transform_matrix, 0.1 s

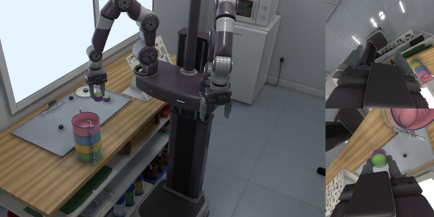R 260 -340 263, -1 -1 -100, 87 -49 0, 45. L 269 283 387, 0 0 -100, 71 -71 0, 94. Base. Camera 1352 652 1174, -72 -41 -56, -51 86 4
right matrix: 0.494 0.869 -0.008 0.260 0.869 -0.495 -0.011 -0.340 -0.014 -0.001 -1.000 0.263; gripper: 0.045
left matrix: 0.709 0.705 0.005 0.269 0.705 -0.709 0.001 0.283 0.004 0.003 -1.000 0.387; gripper: 0.094
base: 0.000 0.000 0.000

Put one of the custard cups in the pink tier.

right matrix: 0.495 0.869 0.004 0.321 0.869 -0.495 0.003 -0.316 0.005 0.002 -1.000 0.274; gripper: 0.039
left matrix: 0.709 0.705 0.006 0.269 0.705 -0.709 0.000 0.283 0.004 0.004 -1.000 0.387
